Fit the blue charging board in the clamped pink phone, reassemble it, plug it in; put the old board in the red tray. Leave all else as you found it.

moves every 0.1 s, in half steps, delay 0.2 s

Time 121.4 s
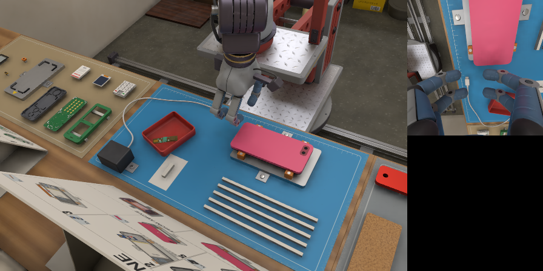C549 R503636383493600505444500417033t518471631i518521631m482521631r482479631e513507445

R476500532502500504500t500507500
R476502532502500504500t500506500
R476504529t500501499i500498499m500497499r500503499
R476506529503502503500t500503498i500493497m500493497r500508497
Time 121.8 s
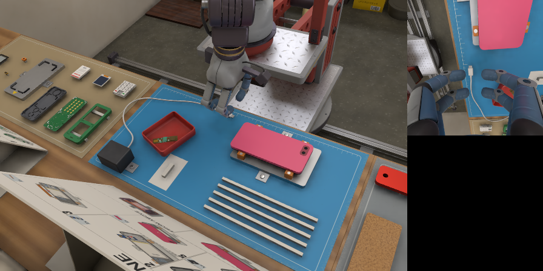C549 R498637390491599506444500417023t518479631i518518631m482518630r482482631e512505449

R482512524t500499500i500499500m500499500r500501500
R489522517502500504500t500502501i500502501m500502501r500498501
R495526509502500504500
R499526502
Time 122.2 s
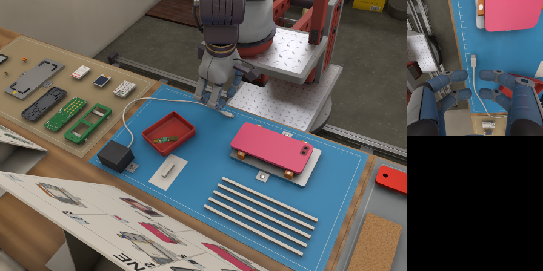C549 R493638395489599508444500417018t518481630i518515629m482515629r482486629e511505451

R501522498502502501500
R500520500503500503500r500499500
R500516500502500504500
R500512500
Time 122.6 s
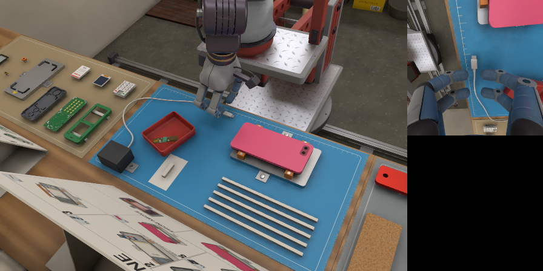C549 R493644396488599509443500418019t518482631i518518630m482517630r482483631e510506446

R500508500502502501500
hold
hold
hold
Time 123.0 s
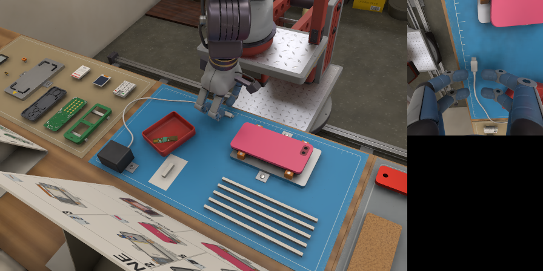C549 R493646396486599510443500418020t518482631i518518630m482517630r482482631e510507443

R500502500
R500506500
R500510500
R500512500
R502512501499498502500
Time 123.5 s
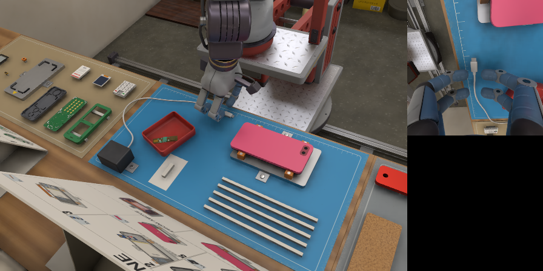C549 R493646396486598510443500418020t518482631i518518630m482517630r482482631e510508442

R502510501
R500508500
R498508499
R499506502
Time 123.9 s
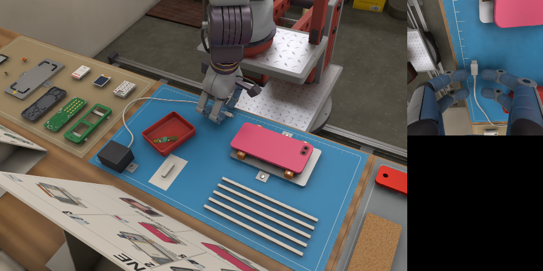C549 R493649396485598510443500418020t518482631i518518630m482517630r482482631e510508441

R499506502
R500506500
R500500500
hold
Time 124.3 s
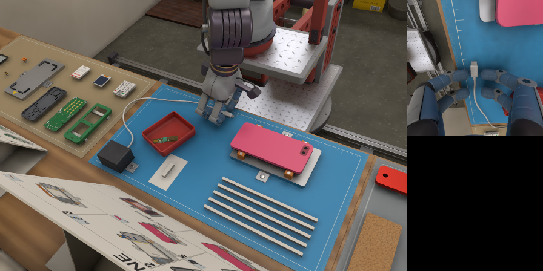C549 R493650396485598510444500417019t518482631i518518630m482517630r482482631e510509439

hold
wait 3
R501498498t500501500i500499500m500499500r500501500
Rt500505500i500496500m500496500r500504500
Ri500495500m500495500r500505500
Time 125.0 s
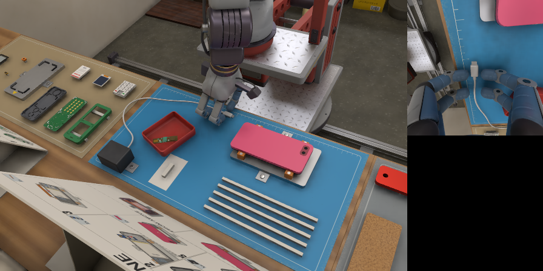C549 R493650396485598510444500417019t518482631i518518630m482517630r482482631e510509439

R500502500t500504500i500495500m500495500r500505500
R500500500t500503500i500495500m500495500r500505500
Rt500503500i500498500m500495500r500505500
Rt500498500i500501500m500495500r500505500
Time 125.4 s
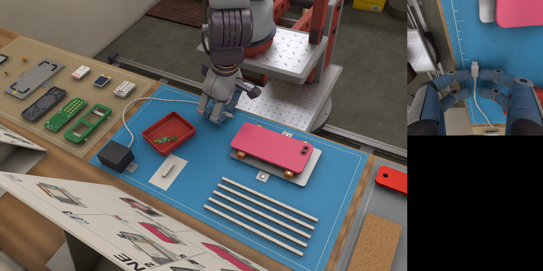C549 R493650396485598510443499418010t518487631i518514631m482513630r482486631e510509439

R500502500m500495500r500505500
Rm500495500r500505500
R499500502t500505498i500493497m500495497r500505497
Rt500514492i500481489m500484488r500516488
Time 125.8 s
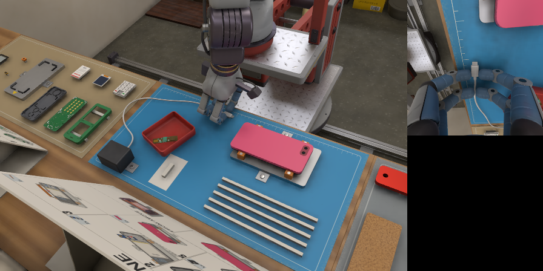C549 R493650396485598510443499418011t518486631i518514631m482508631r482492631e510509439

R500500500t500520487i500473480m500476478r500525478
Rt500520485i500471477m500474477r500526477
Rt500520485m500474478r500526478
Ri500470476
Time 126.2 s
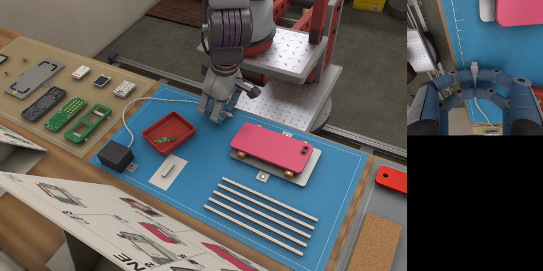C549 R493650396485598510443500417007t518489630i518512630m482505629r482494629e510509440

Rt501520485
hold
R500500500
R500492500
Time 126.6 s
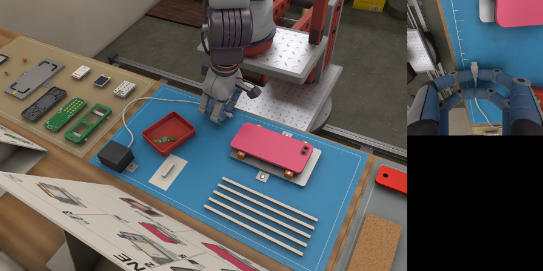C549 R493650396485598510443499418007t518489630i518512630m482505629r482495629e510509440

R500484497500498500500
R497480482
R494484464501496498500
R494486448501496498500
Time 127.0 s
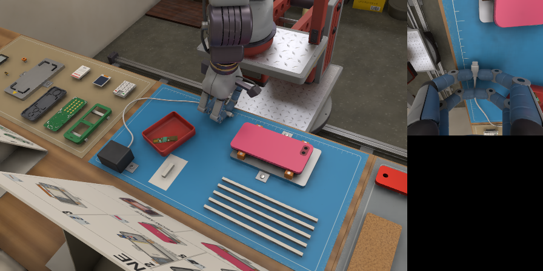C549 R493648396485598509444499417007t519489631i518512631m482505629r482495629e510508441

R493488440500496500500
R493490442
R497492451500498500500
R506494464500496500500
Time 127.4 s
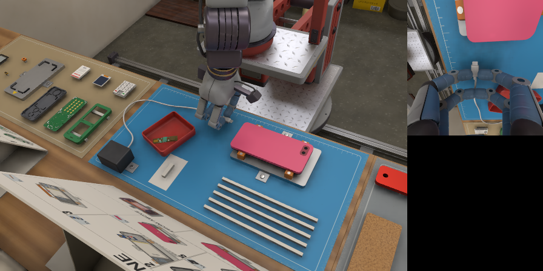C549 R492645388486598510446500416007t519489631i518512631m482505629r482495629e509509438

R512498476
R509500489
hold
R500500500
